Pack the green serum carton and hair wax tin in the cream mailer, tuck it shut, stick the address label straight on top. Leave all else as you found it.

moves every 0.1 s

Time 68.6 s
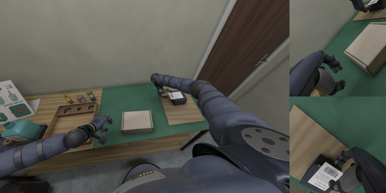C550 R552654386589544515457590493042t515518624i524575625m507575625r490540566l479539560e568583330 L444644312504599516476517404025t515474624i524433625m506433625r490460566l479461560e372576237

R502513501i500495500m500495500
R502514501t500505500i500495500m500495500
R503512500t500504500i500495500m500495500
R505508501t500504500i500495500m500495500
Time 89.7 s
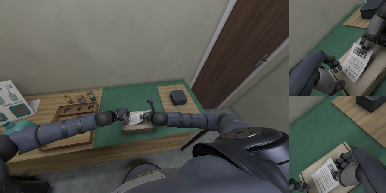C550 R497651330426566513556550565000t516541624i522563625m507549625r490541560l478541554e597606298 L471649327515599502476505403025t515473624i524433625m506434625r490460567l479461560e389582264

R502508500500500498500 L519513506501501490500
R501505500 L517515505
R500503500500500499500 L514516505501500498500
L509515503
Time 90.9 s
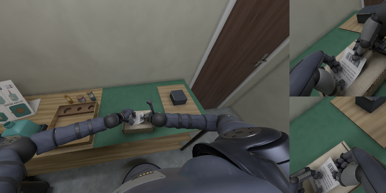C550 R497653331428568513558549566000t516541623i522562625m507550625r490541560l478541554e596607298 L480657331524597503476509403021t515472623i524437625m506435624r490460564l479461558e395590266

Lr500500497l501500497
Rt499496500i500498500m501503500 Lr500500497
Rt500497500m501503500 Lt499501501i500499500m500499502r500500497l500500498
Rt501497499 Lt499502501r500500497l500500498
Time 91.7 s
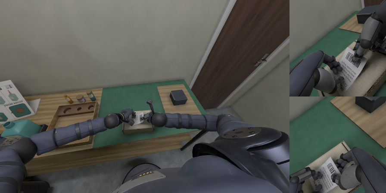C550 R497653331428568513558549566010t515532624i522561626m508553625r490541560l478541554e596607298 L480658331524597504476510403013t517465622i524436625m506438623r490459559l479460554e395590266

Lt499507502i500499500r500500503
Rm501505501 Lr500500503l500501502
Ri499498500m501504501
Lr500500502l501500502
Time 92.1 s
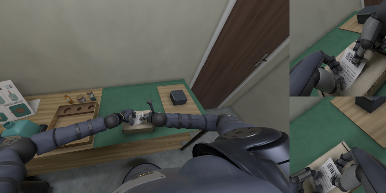C550 R497653331428568513558549566018t514527624i522561626m508559626r490541560l478541554e596607298 L480658331525597504476510403014t517465622i524435625m506438623r490459562l478460556e395590265

Lt499508502
Ll501500501
Rt500501500m499501500 Lr500500501
Rm499502500
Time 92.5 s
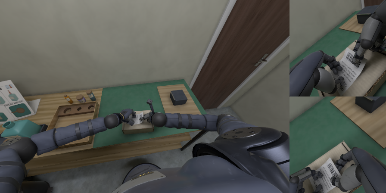C550 R497653331428568513558549566018t514527624i521561626m508560627r490541560l478541554e596607298 L480658331525597504476510403014t517466622i524435625m506438623r490459564l479460558e395590265

R499501502t500502500m499503500 Lm500496502l500500501
Rm499502500
Rm499500499
Ri499499500
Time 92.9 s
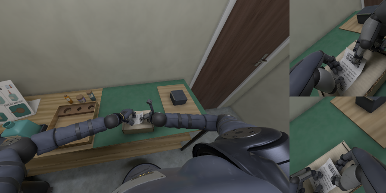C550 R497653331428568513558549566017t514529624i521560626m506562626r490541560l478541554e596607298 L480658331525597504476510403014t517466622i524435625m506438623r490459564l479460558e395590266

Rm499500499
R500500501500500499500i499498500m499500500
R500500501500500493500
R499500501501500487500
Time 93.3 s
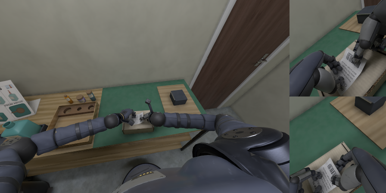C550 R497653331432573513561545566016t514529624i520559626m505562626r490541560l478541554e594607299 L480658331524597504476510403014t516466622i524435625m506438623r490459564l479460559e395590266

R500499501501500484500
R502498501501500484500e479503512
R508499502501500485500i499498500
R514500503502500487500
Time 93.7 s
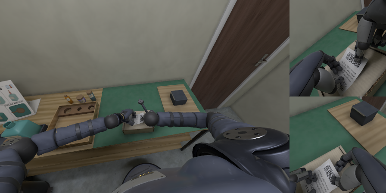C550 R501653331450586515569528567016t514529624i519558626m505562626r490541560l478541554e587609303 L480658331525597504476510403014t517466622i524435625m506438623r490459564l479460559e396591265

R513500502501500492500m499500500
R507499502500500496500
R502500502
hold
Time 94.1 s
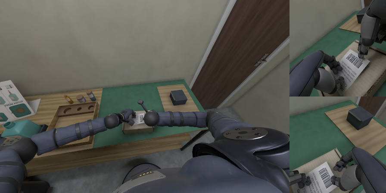C550 R503653332455588515570524567015t514529624i519557626m504562626r490541560l478541554e586609304 L480658331525597504476510403014t517466622i524435625m506438623r490459564l479460559e396591265

hold
hold
R509496506 L500503500498500506500
R518492510 L501498500497502511500
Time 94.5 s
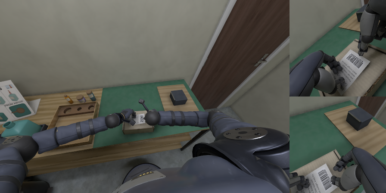C550 R507651333455588515570524567015t514529624i519557626m504562626r490541560l478541554e590606304 L480657330517599502474506404020t516471624i524435625m506436624r490459564l479460559e398588268

R521490511 L503496502498507511500t498506501i500498500
R520491510 L505495504499513509500
R519491509e518483502 L505496504500517507500t499501500m500499500r500500502l500500501
R518491509 L504497504500518506500
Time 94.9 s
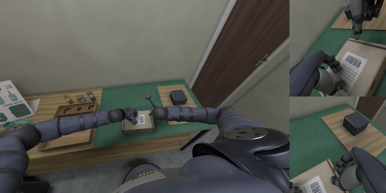C550 R514648337455588515570524567015t514529624i519557626m504562626r490541560l478541554e596601304 L481656332507600499456502410024t515473624i524433625m506434625r490459565l478461559e399582274

R512493506 L502499503500511503500
L501499502500504501500
hold
hold
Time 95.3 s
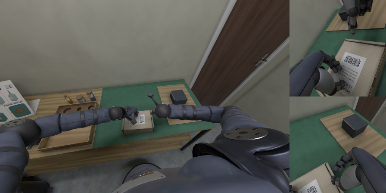C550 R516646338455588515570524567015t514529624i519557626m504562626r490541560l478541554e599598303 L482656332504600498450501414025t515474624i524433625m506434625r490459566l478460559e401578276

R512494505 L502502501500508500500
R525488511 L504504503501515500500
R533485516 L503506504501511500500
R533485516 L502508501
